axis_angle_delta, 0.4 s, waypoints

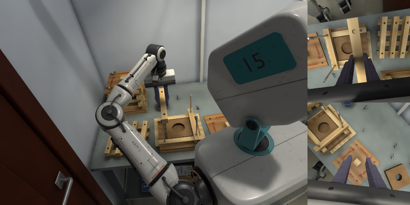R 378 -207 270, 36 13 -92, 34 -94 0, 40. L 476 111 254, -1 0 -100, 34 94 0, 25. Base. Camera -154 321 846, 73 -19 -66, -37 -92 -14

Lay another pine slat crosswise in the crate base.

right position: 0.0 0.0 0.0
left position: 0.6 1.8 -0.6; rotation: -0.07 0.47 0.88 0.1; gripper: 0.1
base: 0.0 0.0 0.0
